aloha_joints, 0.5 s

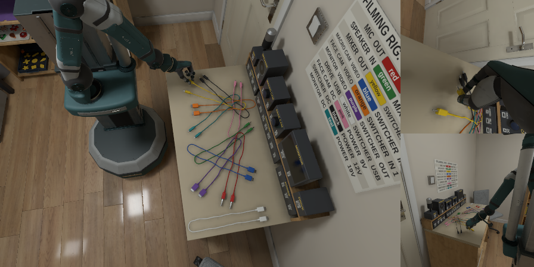R joints -95 13 139 -19 -46, 34 462 50, 41 34 -85, -64 77 0, 0, tips 16 37 124, 16 59 126, 6 45 63. Torso joints 506. Base. Camera 692 362 996, -37 10 -92, 17 99 4
[-1.656, 0.236, 2.421, -0.340, -0.804, 0.00, 0.016, 0.037, 0.124, 0.016, 0.059, 0.126, 0.006, 0.045, 0.063, 0.506, 0.000, 0.000, 0.000]

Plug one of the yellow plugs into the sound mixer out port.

[-1.694, 0.348, 2.088, -0.064, -0.665, 0.00, 0.017, 0.046, 0.122, 0.017, 0.049, 0.122, 0.006, 0.044, 0.063, 0.506, 0.000, 0.000, 0.000]
